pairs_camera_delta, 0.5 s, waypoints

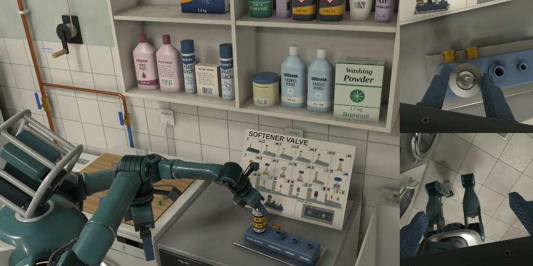R -131 267 1156, 9 89 45, 20 43 -88, 110. L 199 254 1565, 49 61 62, 54 34 -77, 41. Base. Camera 1092, -9 -89 -45

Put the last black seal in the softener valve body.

R: position x=+0 y=+0 z=+0 | L: position x=-5 y=-2 z=-4 grip=+14 | base forward=+0 left=+0 turn_left=+0.0
